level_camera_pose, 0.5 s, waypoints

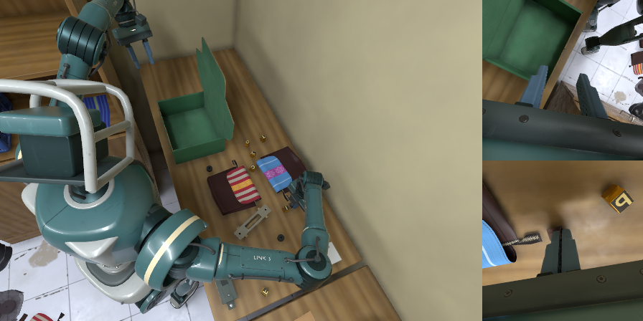R 293 938 391, -1 100 0, 50 0 -87, 1. L -288 610 769, 26 90 -34, -79 0 -61, 41. Base. Camera 965, 7 85 53, 100 -8 0
R573734348499600500550500413001 L428652442526590466421500439041 B500500500

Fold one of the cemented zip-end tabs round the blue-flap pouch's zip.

R571736352500600500550500413000
